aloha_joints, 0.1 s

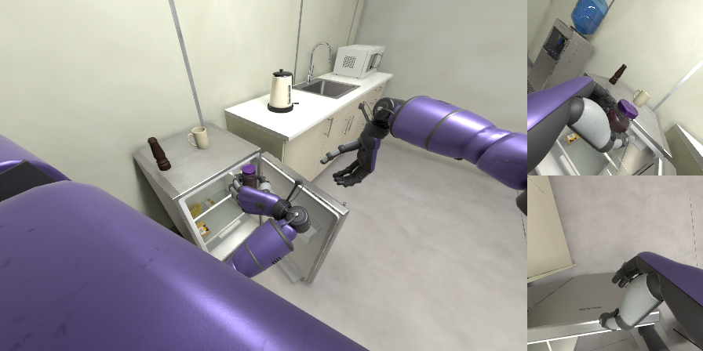R joints 92 4 -94 46 -77 82 -74, 888 61 946, -32 69 -65, 29 -59 -76, 102, tips 26 18 218, 37 146 220, 7 146 219, -22 146 213, -48 150 191. L joints 11 0 -30 105 -87 -109 146, 660 413 918, 75 63 -23, 62 -78 -11, 69, tips 26 -31 217, 37 -127 219, 7 -126 220, -22 -122 213, -48 -126 191. Torso joints 465. Camera 125 39 1509, 66 36 -66, 47 -88 -1
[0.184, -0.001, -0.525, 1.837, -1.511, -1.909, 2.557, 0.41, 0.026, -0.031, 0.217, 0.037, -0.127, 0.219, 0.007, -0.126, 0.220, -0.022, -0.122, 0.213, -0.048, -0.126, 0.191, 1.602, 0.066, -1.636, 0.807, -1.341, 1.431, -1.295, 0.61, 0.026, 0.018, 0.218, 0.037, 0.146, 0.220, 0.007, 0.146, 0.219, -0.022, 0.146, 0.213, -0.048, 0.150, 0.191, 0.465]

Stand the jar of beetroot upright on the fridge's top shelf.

[0.151, 0.027, -0.477, 1.796, -1.470, -1.893, 2.635, 0.32, 0.031, -0.068, 0.209, 0.036, -0.108, 0.215, 0.008, -0.115, 0.216, -0.021, -0.118, 0.212, -0.048, -0.125, 0.191, 1.592, 0.082, -1.639, 0.836, -1.353, 1.397, -1.274, 0.61, 0.026, 0.018, 0.218, 0.037, 0.146, 0.220, 0.007, 0.146, 0.219, -0.022, 0.146, 0.213, -0.048, 0.150, 0.191, 0.465]
